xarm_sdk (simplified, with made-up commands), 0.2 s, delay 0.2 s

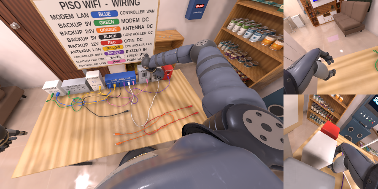R 572 -400 56, 11 -4 -99, -28 -96 1, 10, tips 13 35 124, 24 59 125, 7 60 125, -10 43 56, -22 42 51. L 442 419 176, 36 -4 -93, -11 -99 0, 22, tips 14 -28 124, 23 -65 125, 7 -66 125, -10 -40 66, -22 -39 59. Base. Head -26 54. Camera 112 -31 621, 53 -26 -81, -44 -90 0
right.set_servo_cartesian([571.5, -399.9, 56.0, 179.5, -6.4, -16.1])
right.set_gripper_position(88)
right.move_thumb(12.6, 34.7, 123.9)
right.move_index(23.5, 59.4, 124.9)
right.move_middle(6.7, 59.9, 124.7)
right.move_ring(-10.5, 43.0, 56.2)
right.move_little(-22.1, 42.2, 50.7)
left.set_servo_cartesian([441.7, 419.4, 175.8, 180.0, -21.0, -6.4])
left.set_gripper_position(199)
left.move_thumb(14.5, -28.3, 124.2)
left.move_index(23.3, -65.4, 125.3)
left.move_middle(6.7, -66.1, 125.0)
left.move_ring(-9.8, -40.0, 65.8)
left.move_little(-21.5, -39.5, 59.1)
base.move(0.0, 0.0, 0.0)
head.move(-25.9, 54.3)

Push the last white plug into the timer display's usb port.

right.set_servo_cartesian([584.4, -400.8, 55.9, 179.8, -8.5, -15.7])
right.set_gripper_position(0)
right.move_thumb(17.7, 61.7, 111.9)
right.move_index(21.4, 45.7, 119.3)
right.move_middle(5.7, 47.1, 118.7)
right.move_ring(-10.7, 43.2, 56.1)
right.move_little(-21.8, 42.2, 50.6)
left.set_servo_cartesian([444.3, 419.2, 174.5, 180.0, -20.8, -6.4])
left.move_thumb(14.6, -28.2, 124.2)
left.move_index(23.4, -65.5, 125.3)
left.move_middle(6.7, -66.1, 124.9)
left.move_ring(-9.8, -39.9, 65.7)
left.move_little(-21.2, -39.4, 58.5)
